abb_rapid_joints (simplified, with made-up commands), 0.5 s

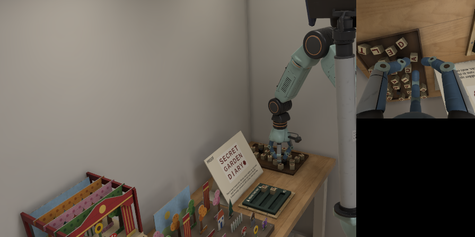R joints -9 32 113 -2 28 -68, 432 72 64, 0 1 -100, 21 98 0, 28, tips 0 -22 147, 19 11 147, -18 11 146. Torso joints 287. Base. Camera -822 1017 943, 86 -33 -39, -40 -91 -10
MoveAbsJ [-8.8,31.6,113.1,-1.6,28.4,-67.9], v10, fine, tool0;
g_MoveTo 27.6;
Set_thumb [0.0,-21.9,146.6];
Set_index [19.3,11.2,146.8];
Set_middle [-18.5,10.5,146.2];
Set_torso [286.5];
Set_base [0.0,0.0,0.0];

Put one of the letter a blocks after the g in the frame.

MoveAbsJ [-8.5,32.0,112.5,-2.3,28.5,-64.8], v20, fine, tool0;
Set_thumb [0.0,-22.6,146.9];
Set_index [19.3,11.9,146.8];
Set_middle [-18.5,10.6,146.2];
